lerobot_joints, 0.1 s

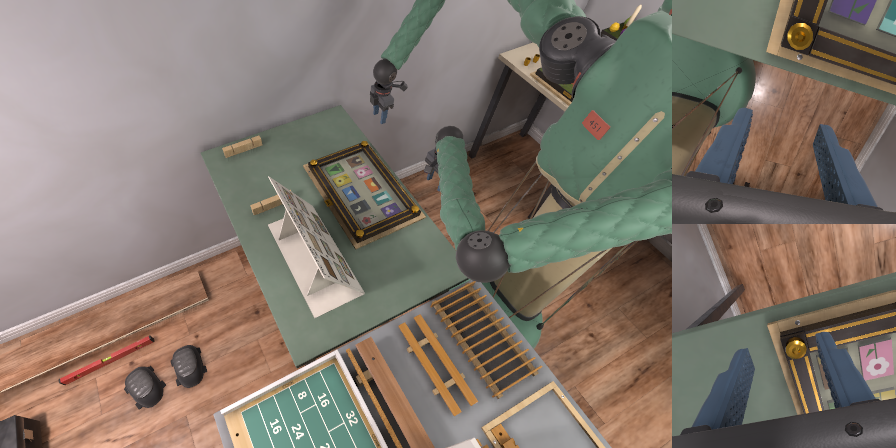R joints 55 109 -102 117 77 -44 15, 302 -741 169, 0 0 -100, 5 100 0, 50. L joints 71 -14 -112 106 67 -79 -50, 307 -347 168, 0 0 -100, 7 -100 0, 50. Torso joints 940. Base. Camera 1063 297 1267, -27 -49 -83, -88 47 1
{"right_j1.pos": 54.6, "right_j2.pos": 108.9, "right_j3.pos": -101.7, "right_j4.pos": 116.6, "right_j5.pos": 77.2, "right_j6.pos": -44.4, "right_j7.pos": 15.1, "right_grip.pos": 46, "left_j1.pos": 71.1, "left_j2.pos": -14.0, "left_j3.pos": -112.3, "left_j4.pos": 105.5, "left_j5.pos": 66.7, "left_j6.pos": -78.9, "left_j7.pos": -50.4, "left_grip.pos": 45, "t1.pos": 940.2, "forward.pos": 0.0, "left.pos": 0.0, "turn_left.pos": 0.0}

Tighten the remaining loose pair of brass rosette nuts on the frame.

{"done": true}
